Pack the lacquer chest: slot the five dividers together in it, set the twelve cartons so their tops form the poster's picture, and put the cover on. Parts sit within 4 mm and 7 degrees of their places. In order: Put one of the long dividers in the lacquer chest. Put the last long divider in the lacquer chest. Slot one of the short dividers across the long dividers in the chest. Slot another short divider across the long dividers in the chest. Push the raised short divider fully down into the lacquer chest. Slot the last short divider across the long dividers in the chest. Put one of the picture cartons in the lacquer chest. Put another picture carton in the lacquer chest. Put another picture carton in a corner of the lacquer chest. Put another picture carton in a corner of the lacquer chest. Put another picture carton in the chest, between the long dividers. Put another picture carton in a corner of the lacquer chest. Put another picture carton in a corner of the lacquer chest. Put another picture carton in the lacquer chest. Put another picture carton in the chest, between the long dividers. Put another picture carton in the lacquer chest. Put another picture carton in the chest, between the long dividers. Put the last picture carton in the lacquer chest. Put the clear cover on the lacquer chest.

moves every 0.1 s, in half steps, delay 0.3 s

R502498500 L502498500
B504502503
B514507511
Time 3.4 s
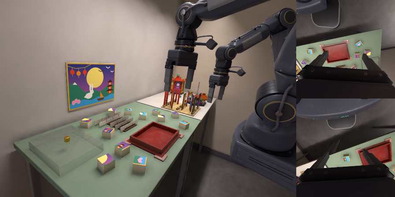C516 R589545424500600500425500433110e653443439 L528525374500600500426500433110e588443329

B527514522
R496502501 L496502501 B539521532
B547525539
B552528543
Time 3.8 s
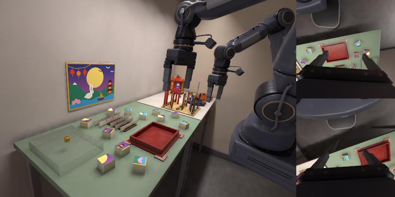C516 R583544424500600500428500431110e645443441 L524524372499600500428500431110e584443329

B553528544
B549527541
B540522533
B531517525
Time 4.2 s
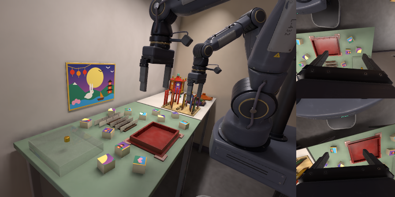C516 R554545423500600500437500423110e614443448 L502524365500600500437500423110e568443329

B517508514
hold
hold
hold
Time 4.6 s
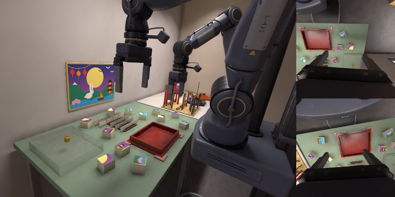C516 R536545421501600500443501418110e595443450 L488525358500600500443500418110e558443328

hold
hold
hold
hold
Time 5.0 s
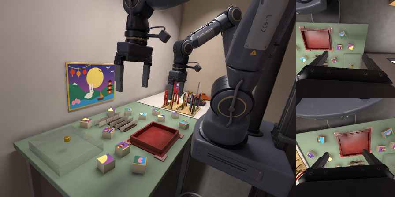C516 R537544421500600500443500418110e595443450 L489524358500600500443500418110e557443328

hold
R503502505500500500460 L499504510500504500460
R503504510500500500460 L493512521500510500460
R501510522500500500460 L484524540500518500460
R502514533 L476536559500526500500
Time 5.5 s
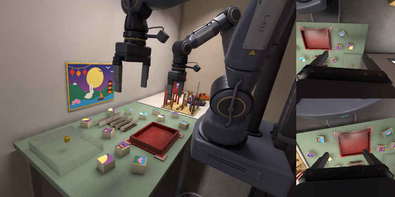C516 R536545421500600500443500418110e595443450 L489525359500600500443500418110e557443328

R500522544500500500460 L467546576500536500500
R499526552500500502460 L462552586500540502460
R502530561500500500460 L459556589502542502460
R501532567500500500460 L461556591502542500460
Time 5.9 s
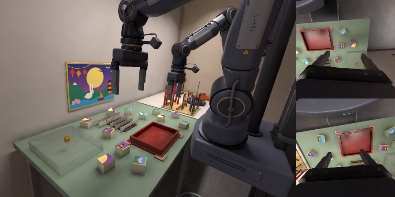C516 R536547426501600500443500418076e595444453 L484531368501600500431500428087e545443333

R500534569500500500460 L459554589500542500463
R501534567500500502464 L459554589500540502500
R501532567 L459556591502540502500
R500532569 L461556591502542502500
